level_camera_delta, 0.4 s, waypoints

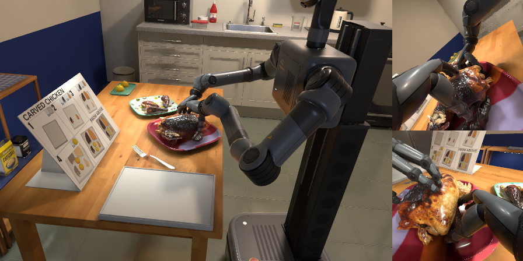R -9 637 1249, 17 81 -55, -97 5 -22, 51, tips 17 0 125, 28 92 126, 6 44 69, -13 40 61. L 15 573 1146, -21 93 30, 51 37 -78, 96, tips 17 13 122, 29 -102 125, 6 -106 125, -18 -107 121. Base. Camera 1411, 2 48 88, 100 -5 0

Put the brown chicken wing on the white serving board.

R500498500500501500484t501523500i498478499m500500496r500501497 L501508498498500497489t500500500i499508502m500511502r500501500 B500500500
